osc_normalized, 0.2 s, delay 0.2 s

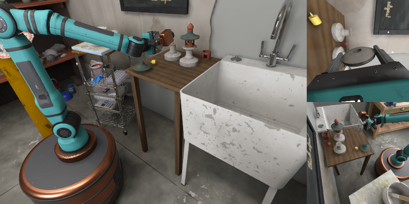R 664 -201 1026, 95 28 -16, 9 23 97, 91. Camera -43 -983 1326, 52 64 -57, 74 -67 -7

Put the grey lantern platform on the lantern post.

[0.075, 0.054, 0.000, -0.213, -0.076, 0.052, -0.50]
